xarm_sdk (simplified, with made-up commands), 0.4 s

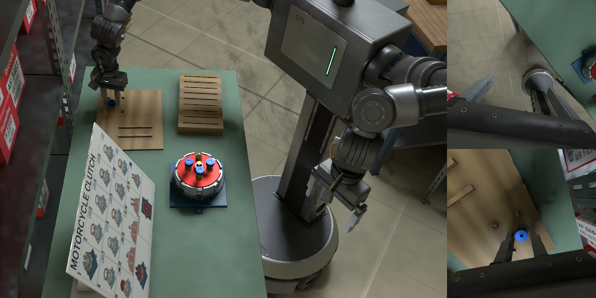R 551 -448 26, 0 0 -100, 66 -75 0, 32. L 447 390 293, 0 0 -100, 0 -100 0, 110. Camera 1080 665 1151, -47 -48 -74, -78 62 9
right.set_servo_cartesian([550.9, -447.8, 26.1, 179.9, 0.0, 41.7])
right.set_gripper_position(248)
left.set_servo_cartesian([447.2, 390.0, 293.1, -180.0, 0.0, 0.0])
left.set_gripper_position(850)

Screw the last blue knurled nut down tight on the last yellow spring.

right.set_servo_cartesian([551.0, -447.9, 26.2, 179.9, 0.1, 41.7])
right.set_gripper_position(85)
left.set_servo_cartesian([447.6, 390.0, 293.1, -180.0, 0.0, 0.1])
